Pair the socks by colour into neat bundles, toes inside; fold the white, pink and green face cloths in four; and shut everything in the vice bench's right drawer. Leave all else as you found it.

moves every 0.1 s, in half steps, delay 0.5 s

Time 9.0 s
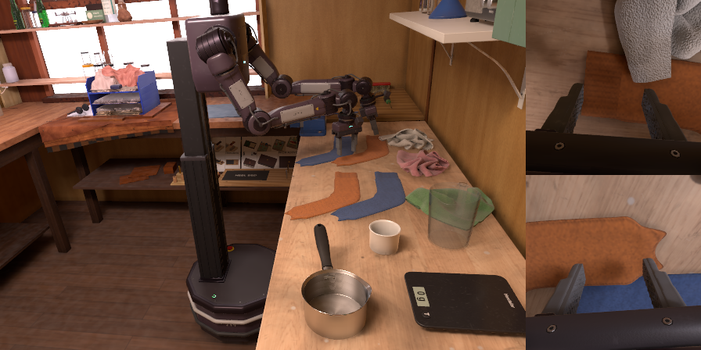C525 R576651613500600500409500459060e487605594 L621651670526597496486500401060e518596694

R493528498 L498528494
R496528499500498500500 L503526497
R498522499 L503520497
R496520499501500502500
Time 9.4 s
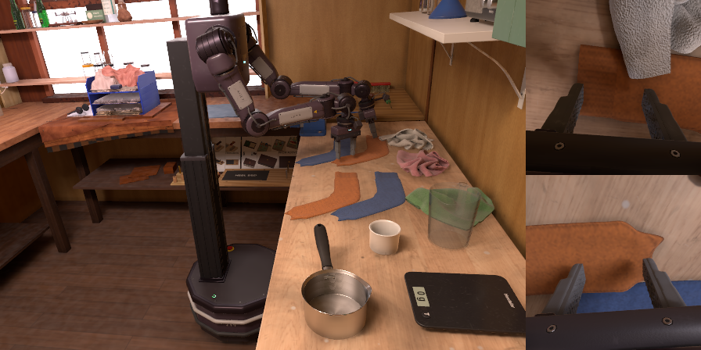C525 R574655612500600500409500459060e485606594 L619655668526597496486500401060e517597694

R498516499 L498516501
R496512499 L498514501
R496510499 L496512499
hold
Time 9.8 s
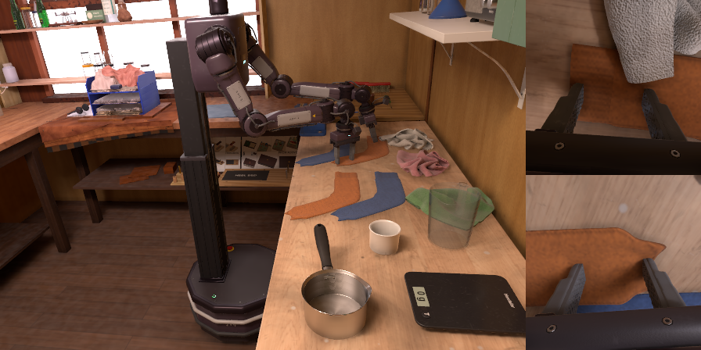C525 R574659611501600500409501459059e485606595 L620659667526596496486500401060e518596693

R496508499 L496510501
hold
R496506499 L494508500
hold
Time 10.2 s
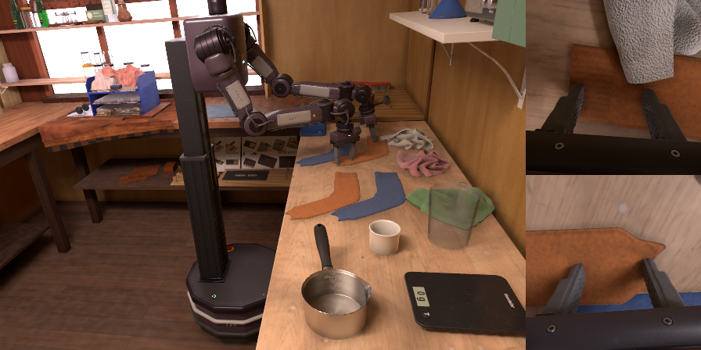C525 R574659611501600500409501459059e485606595 L620659667526596496486500401060e519595693

hold
hold
hold
R498506499500500500493 L496508499501500502492
R500506500 L495510495
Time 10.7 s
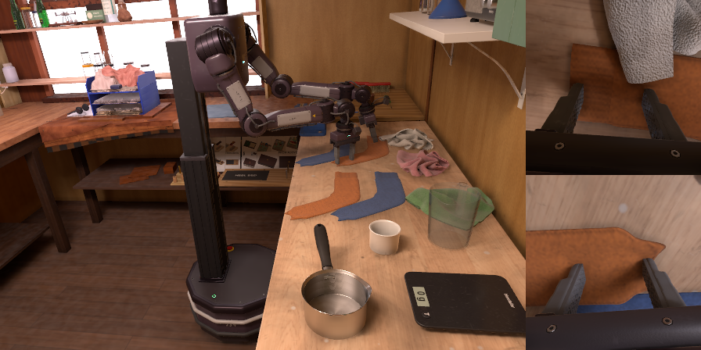C525 R574659612500600500409500459059e485606595 L620659667526596496486500401060e519595693

R502506501501500502490 L494508493500500500490
R505506503501500502490 L494508493500500500490
R505506503498500501490 L494510493501500502490
R504508501 L494510493501500502490
R504506501501500502490 L494508493501500502490
R505506503 L494508493
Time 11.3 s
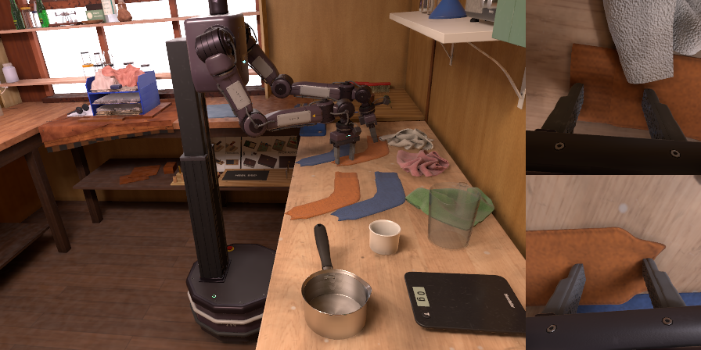C525 R574659612501600500409501459055e485606595 L620659667526596497486500401057e519595693

R504506501500500500493 L494508493500500500492
R504506501 L494508493
R502506501498500501492 L494510493501500502492
R502506501 L493508491
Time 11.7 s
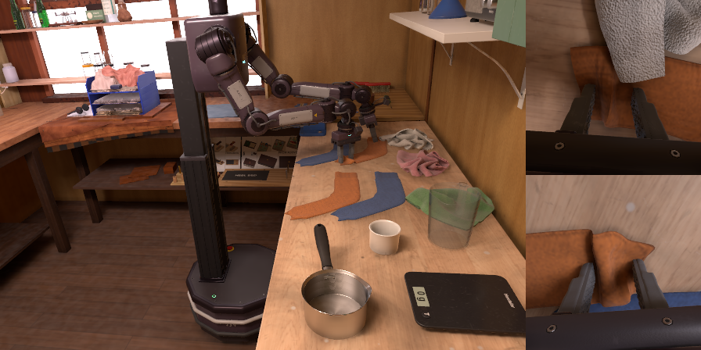C525 R575659612500600500409500459033e487605596 L619659665526596497486500401031e519595692

R502506501501500502494 L494510493501500502494
R505506503 L494510493
R504506501500500500495 L494510493
R504506501 L493510491498500501495
